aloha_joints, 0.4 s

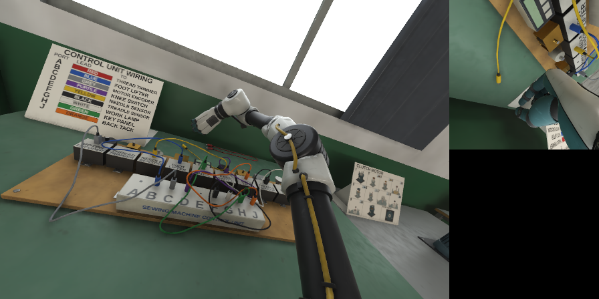R joints -19 134 43 3 62 -1, 727 -544 146, 86 -25 -44, -16 69 -71, 0, tips 15 38 125, 16 56 126, 7 44 74, -10 40 66, -21 39 60. Torso joints 54. Base. Head -52 10. Camera 267 -78 372, 48 -78 -41, -72 -61 33
[-0.337, 2.339, 0.747, 0.052, 1.078, -0.016, 0.00, 0.015, 0.038, 0.125, 0.016, 0.056, 0.126, 0.007, 0.044, 0.074, -0.010, 0.040, 0.066, -0.021, 0.039, 0.060, 0.054, 0.000, 0.000, 0.000, -0.914, 0.169]

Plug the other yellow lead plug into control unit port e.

[-0.494, 2.355, 0.653, 0.292, 1.084, 0.146, 0.00, 0.015, 0.037, 0.125, 0.016, 0.057, 0.125, 0.007, 0.044, 0.074, -0.010, 0.040, 0.065, -0.021, 0.039, 0.060, 0.054, 0.000, 0.000, -0.001, -0.913, 0.170]
